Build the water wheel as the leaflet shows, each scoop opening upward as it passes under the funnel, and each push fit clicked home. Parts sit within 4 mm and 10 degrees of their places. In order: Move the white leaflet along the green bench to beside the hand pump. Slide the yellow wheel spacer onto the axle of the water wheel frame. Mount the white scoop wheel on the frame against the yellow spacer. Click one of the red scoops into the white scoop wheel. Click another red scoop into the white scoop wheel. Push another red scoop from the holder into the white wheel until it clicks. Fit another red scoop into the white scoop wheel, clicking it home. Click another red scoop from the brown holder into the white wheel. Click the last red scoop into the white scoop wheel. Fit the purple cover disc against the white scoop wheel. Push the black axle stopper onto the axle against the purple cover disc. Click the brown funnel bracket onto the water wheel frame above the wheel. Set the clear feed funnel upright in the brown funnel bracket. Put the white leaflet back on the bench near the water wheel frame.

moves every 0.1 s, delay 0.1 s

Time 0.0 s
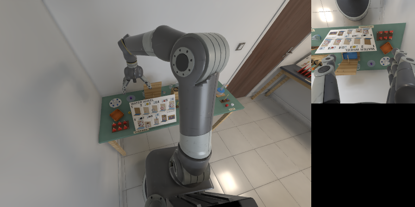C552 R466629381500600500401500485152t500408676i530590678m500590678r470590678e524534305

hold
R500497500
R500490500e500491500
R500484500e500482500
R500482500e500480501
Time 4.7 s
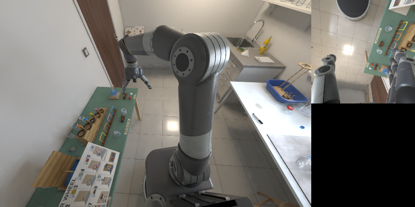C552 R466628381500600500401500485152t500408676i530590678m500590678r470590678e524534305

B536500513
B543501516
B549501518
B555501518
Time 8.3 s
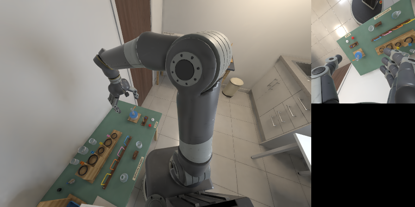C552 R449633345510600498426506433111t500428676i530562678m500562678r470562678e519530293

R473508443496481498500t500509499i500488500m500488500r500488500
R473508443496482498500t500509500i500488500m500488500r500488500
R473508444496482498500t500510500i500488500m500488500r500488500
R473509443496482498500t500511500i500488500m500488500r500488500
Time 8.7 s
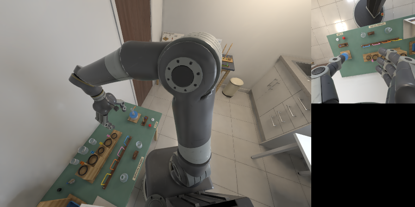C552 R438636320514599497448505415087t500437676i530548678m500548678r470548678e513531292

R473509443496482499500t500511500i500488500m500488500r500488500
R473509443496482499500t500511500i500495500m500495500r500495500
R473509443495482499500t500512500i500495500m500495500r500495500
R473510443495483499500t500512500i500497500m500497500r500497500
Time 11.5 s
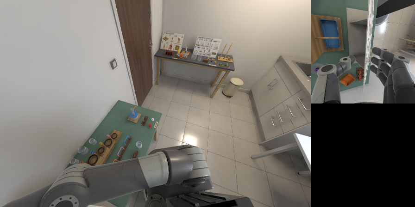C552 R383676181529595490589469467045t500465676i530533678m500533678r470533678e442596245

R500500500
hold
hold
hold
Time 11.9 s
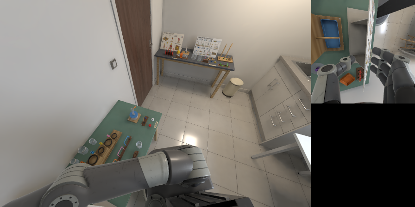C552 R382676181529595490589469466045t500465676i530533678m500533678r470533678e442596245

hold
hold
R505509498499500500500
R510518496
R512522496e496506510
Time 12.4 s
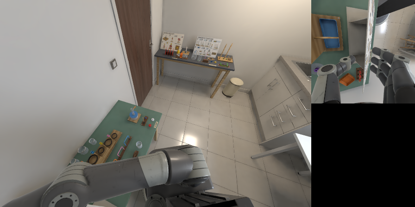C552 R384680180529595489589469466045t500465676i530533678m500533678r470533678e442597246

R513521495
R512521496
R511519496
R508514497
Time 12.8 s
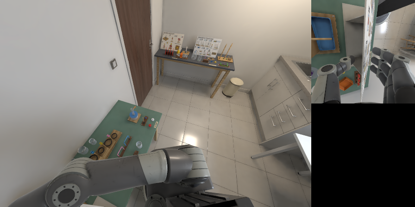C552 R389689178529595489589469467045t500465676i530533678m500533678r470533678e441599249

R505509498
R503505499
R502503500
hold
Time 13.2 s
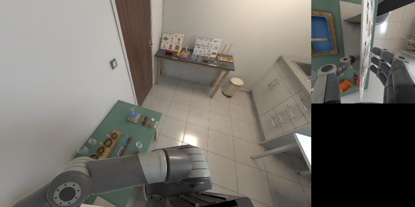C552 R391692177529595489589469467045t500465676i530533678m500533678r470533678e441600250

hold
Rt500504500i500496500m500496500r500496500
Rt500505500i500495500m500495500r500495500
Rt500505500i500495500m500495500r500495500
Rt500505500i500495500m500495500r500495500
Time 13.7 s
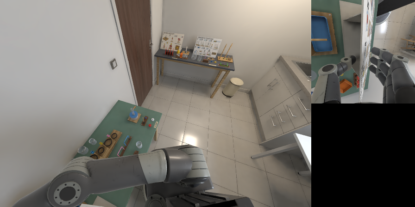C552 R391692177529595489589469467037t500469676i530529678m500529678r470529678e441600250

Rt500505500i500495500m500495500r500495500
Rt500505500i500495500m500495500r500495500
Rt500505500i500495500m500495500r500495500
Rt500505500i500495500m500495500r500495500
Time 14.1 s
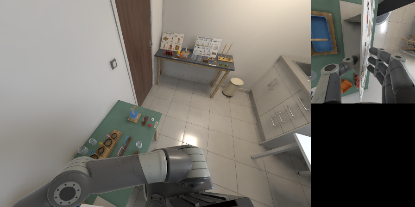C552 R391692177529595489589469467027t500473676i530524678m500524678r470524678e441600250

Rt500505500i500495500m500495500r500495500
Rt500505500i500495500m500495500r500495500
Rt500505500i500495500m500495500r500495500
Rt500505500i500495500m500495500r500495500
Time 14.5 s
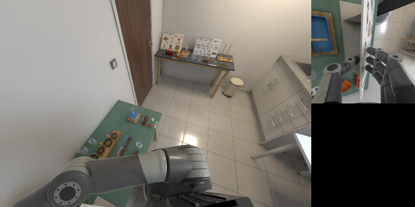C552 R391692177529595489589469467015t500480676i530517678m500517678r470517678e441600250

Rt500505500i500495500m500495500r500495500
Rt500505500i500495500m500495500r500495500
Rt500505500i500495500m500495500r500495500
Rt500505500i500500499m500500499r500500499
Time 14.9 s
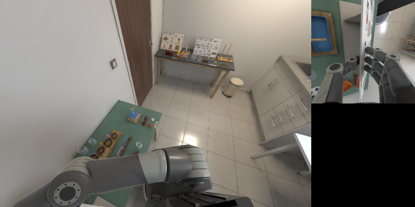C552 R391692177529595489589469467005t500485676i530513678m500513678r470513678e441600250

Rt500505500
Rt500500499i500499500m500499500r500499500
Rt500511494i500491497m500491497r500491497
Rt500522487i500483494m500483494r500483494
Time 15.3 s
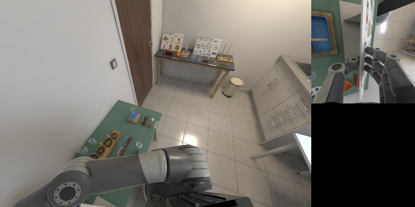C552 R391692177529595489589469467001t500488675i530512678m500512678r470512678e441600250

Rt500531481i500480491m500480491r500480491
Ri500482492m500482492r500482492
hold
hold
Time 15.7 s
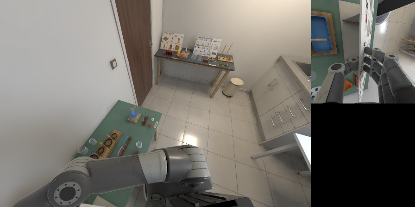C552 R391693177529595489589469467000t500489674i530510677m500510677r470510677e441600250

hold
R501499500
hold
R500499501
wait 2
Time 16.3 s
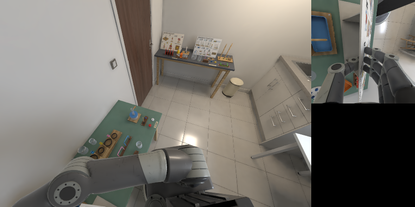C552 R391692178529595489589469467000t500489674i530510677m500510677r470510677e441600250

hold
R508495497
R515491494
R517490494
R517489494
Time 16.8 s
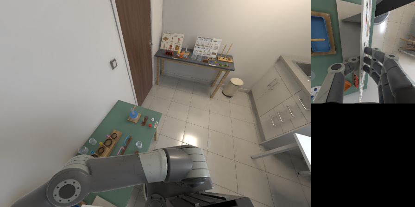C552 R395690176529595489589469467000t500489674i530510677m500510677r470510677e441596252

R515486494
R514482495
R512477496
R510472497
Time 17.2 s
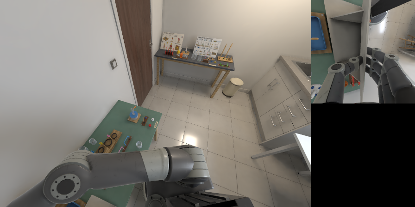C552 R402684174528595489589469466000t500490673i530510677m500510677r470510677e443589254

R507467499501503500500t500528484r500482492
R505461502503507500500
R504450511505514500500
R505443521507520501500e519461516
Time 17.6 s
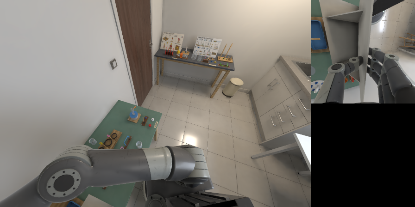C552 R404668174527596489586471459000t500491673i530510677m500510678r470510678e448577256

R507442532508523502500
R508445539508524502500
R509450546508525502500
R509454550508526502500
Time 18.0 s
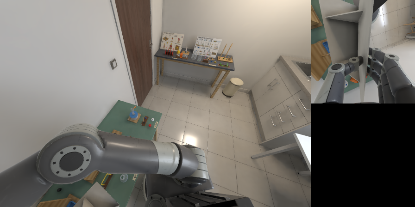C552 R406647186521597491570479432000t500490674i530510678m500510678r470510678e457562264

R509458555507526502500
R508462557506526502500
R508467559506525502500
R507469561506525503500
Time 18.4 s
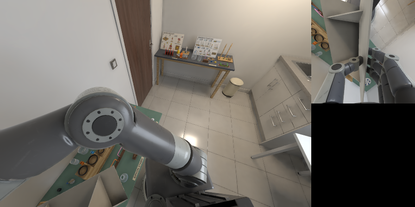C552 R410627212513599493534489407000t500490674i530510678m500510678r470510678e482541277

R507472562505524503500
R506474564505524503500
R505477566505524502500
R504479566504524502500
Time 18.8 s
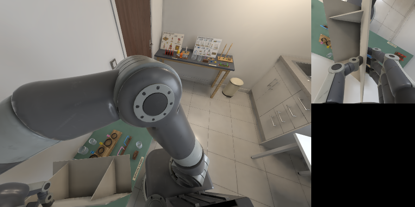C552 R413615240505600496498497400000t500490674i530510678m500510677r470510678e501531279

R503482567503523503500
R503484567503522504500
R502487567503522503500
R501489567502522503500
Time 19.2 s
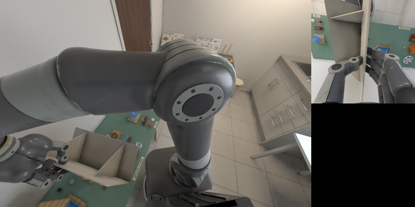C552 R414608269499600499464499407000t500490674i530510678m500510677r470510678e513528277

R500491568502521504500t500527484i500482491m500482491r500482491
R500492568502521504500
R500494567501521504500
R498497567501520504500
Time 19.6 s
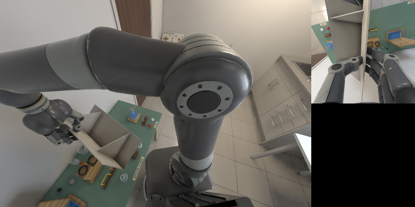C552 R414605295494600501439497421000t500490674i530510677m500510677r470510678e515528279

R496500568501519504500
R496502567500519504500
R495504567500519504500
R494506567500518505500
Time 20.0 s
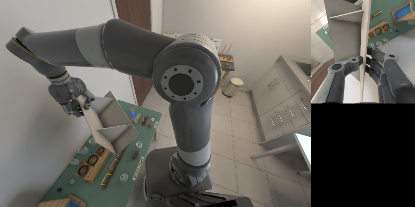C552 R412605328488599503416492446000t500490674i530510677m500510677r470510677e511532292

R493510566500518505500
R492513565500518504500
R491516564499517504500
R489519564499516505500
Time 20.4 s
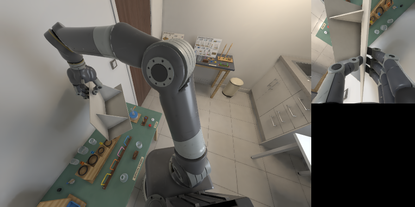C552 R409609354484599505406486468000t500490674i530510677m500510677r470510678e506537303

R488523562499516505500
R488526560499515505500
R487531557499514505500
R486536554499514505500
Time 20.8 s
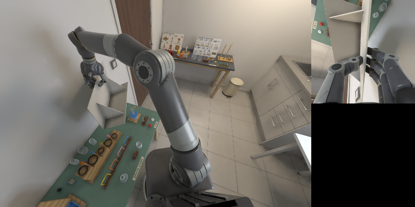C552 R404619381479598506402480492000t500490674i530510677m500510677r470510678e498550318

R485541550499514505500
R484545546499513504500
R485550541499512504500
R486555535499510504500
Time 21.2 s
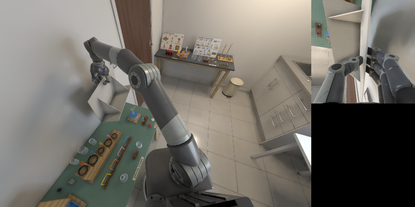C552 R397640406475597508405474515000t500490674i530510677m500510677r470510677e485577334

R489557527500509504500
R491557519500508504500
R493548511500506503500t500527485i500482491r500481491
R495538506500504502500
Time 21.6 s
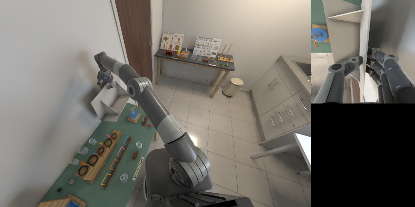C552 R393665417472596509409471528000t500490674i530510677m500510677r470510677e480595339

R497524502500503502500
R499514500
R500506499
R500504499
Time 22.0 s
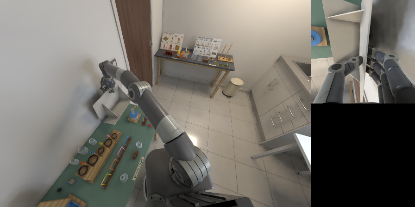C552 R392675419471595510410469532000t500490674i530510677m500510677r470510677e480598340

hold
R500500500
hold
hold
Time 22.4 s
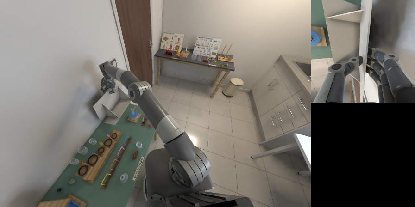C552 R392677419471595510410469532000t500490674i530510677m500510677r470510677e480598341

hold
R498507501
R495516503500501500500
R495520503
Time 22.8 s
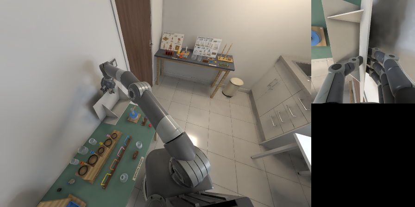C552 R391679419471595510410469532000t500490674i530510677m500510677r470510677e478603341

R497517501
R504513499
R511510497e515485508
R516508495
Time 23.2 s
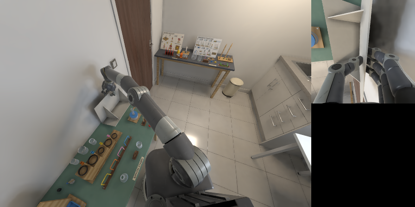C552 R391686419471595511411469532000t500490674i530510677m500510677r470510677e480603342

R518509494
R517510494
R516510494
R515511494
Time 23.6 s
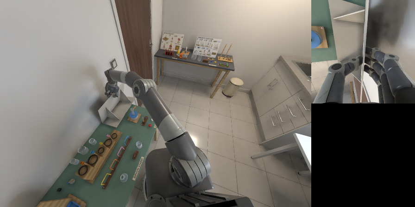C552 R398689417470595511411468532000t500490674i530510677m500510677r470510677e488593345

R514511495
R512510495
R510510496
R508509496
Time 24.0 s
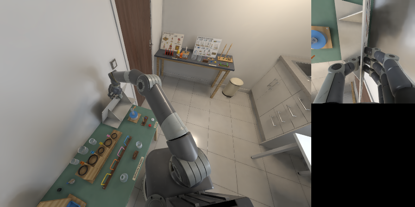C552 R404691415470595511411468532000t500489674i530510677m500510677r470509677e492589345

R506508497
R504507498
hold
hold
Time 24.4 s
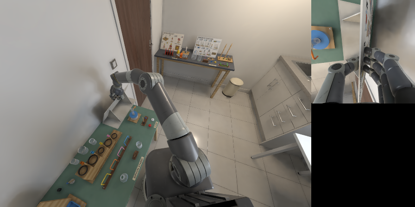C552 R406693414470595511411468532000t500489675i530509677m500509677r470509677e494587346

R500504500
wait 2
R499505499t500515493i500491496m500491496r500490496
Rt500501500i500499500m500499500r500499500
Rt500499500i500501500m500501500r500501500
Rt500498500i500503500m500503500r500503500
Rt500497499i500504500m500504500r500504500
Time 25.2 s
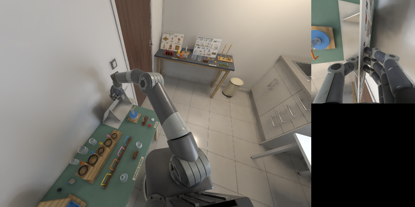C552 R406693414470595511411468532002t500486675i530512678m500512677r470512678e494588345

R501502500t500492500i500508500m500508500r500509500
Rt500489500i500512500m500512500r500513500
Rr500510500
Rt500494501i500505501m500505501r500505501
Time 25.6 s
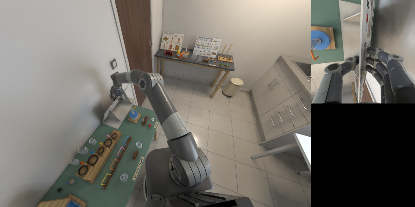C552 R407694414471595511411469532022t500477675i530522677m500522677r470523678e494588345

hold
R502497499t500490500i500508500m500508500r500507500
R505490498t500489500i500509500m500510500r500509500
R509482497i500508500
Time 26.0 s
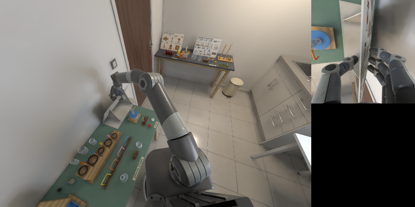C552 R408692413471595511411469532037t500469676i530529678m500529678r470529678e495586345

R513476495m500504500
R515474494i500502500
R514475495
R511480496
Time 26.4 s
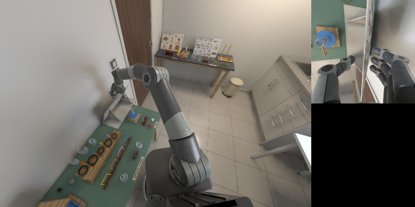C552 R413682411471595511411469532046t500464676i530533678m500533678r470533678e501576343

R507487498
R504494499
R501498499
hold
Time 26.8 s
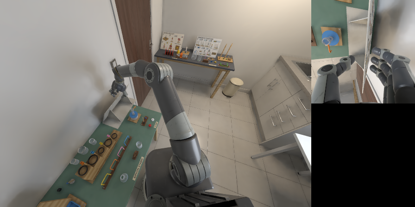C552 R415678410471595511411469532046t500464676i530533678m500533678r470533678e503573342

hold
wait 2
R512489497499503499500
R526478493497507498500
R541473490496510498500
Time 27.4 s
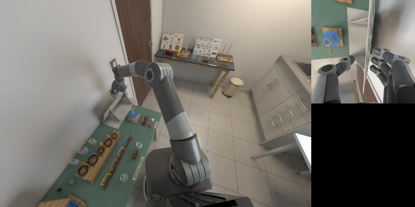C552 R417677409472595510411470534046t500464676i530533678m500533678r470533678e504571340

R551477488496511497500
R557483487495512497500
R559487487495513496500
R560490487495513496500
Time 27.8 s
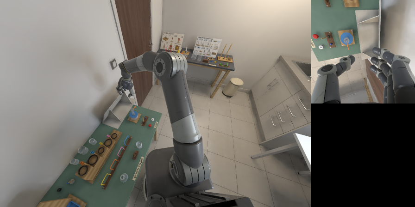C552 R438667405476597510417475550046t500464676i530534678m500533678r470533678e515556333

R560492487495513496500
R561494488496513496500
R561494488496513496500
R561495487496513496500
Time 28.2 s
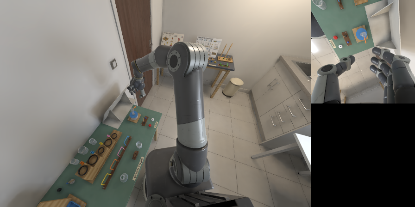C552 R467663399484598508429483569046t500464676i530534678m500533678r470533678e527543321

R561496487496513496500
R561497488496513495500
R559498488496514495500
R554499489497513495500
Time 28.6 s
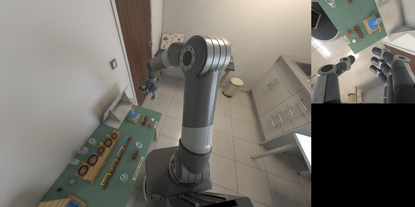C552 R491661394490599506442489580046t500464676i530534678m500533678r470533678e532539314

R546498490498512496500
R535498493498511496500
R525499495498509497500
R513500498499506498500
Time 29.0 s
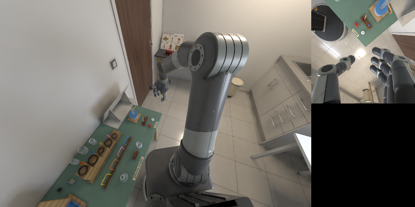C552 R512660389497600504459495591046t500464676i530534678m500533678r470533678e536535308

R506500499499504498500
hold
hold
hold
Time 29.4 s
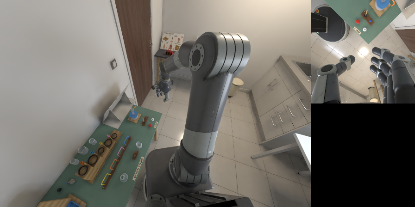C552 R515660389498600503464496593046t500464676i530534678m500533678r470533678e536535307

hold
hold
B500500499
B500500491
B500500477
